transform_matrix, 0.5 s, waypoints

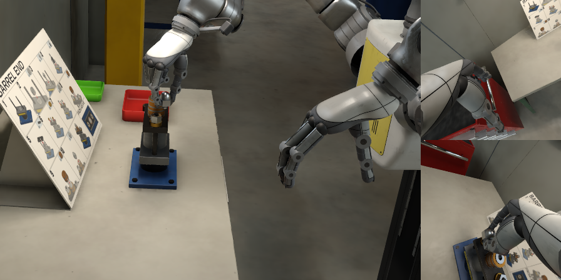R 609 19 213, 0 0 -100, 79 61 0, 13, tips 15 31 134, 17 72 135, 7 49 67, -11 46 60. L 417 531 319, 0 0 -100, -100 0 0, 104, tips 9 10 133, 25 -112 135, 7 -113 135, -11 -113 131. Base. Camera 725 1292 750, -16 -88 -44, -99 13 8
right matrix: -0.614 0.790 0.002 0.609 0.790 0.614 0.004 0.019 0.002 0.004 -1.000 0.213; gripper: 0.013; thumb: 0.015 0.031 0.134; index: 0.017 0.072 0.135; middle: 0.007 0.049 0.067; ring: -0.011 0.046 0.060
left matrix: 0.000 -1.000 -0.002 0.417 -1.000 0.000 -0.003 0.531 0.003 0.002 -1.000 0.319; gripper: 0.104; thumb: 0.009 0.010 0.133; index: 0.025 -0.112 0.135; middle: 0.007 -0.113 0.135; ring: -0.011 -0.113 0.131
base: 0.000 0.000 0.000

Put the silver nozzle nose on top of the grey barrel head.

right matrix: -0.647 0.763 0.000 0.624 0.763 0.647 -0.004 -0.037 -0.003 -0.002 -1.000 0.220; gripper: 0.000; thumb: 0.016 0.046 0.130; index: 0.019 0.056 0.130; middle: 0.007 0.048 0.068; ring: -0.011 0.046 0.061
left matrix: 0.000 -1.000 -0.003 0.417 -1.000 0.000 -0.002 0.531 0.002 0.003 -1.000 0.319
base: 0.000 0.000 -0.001
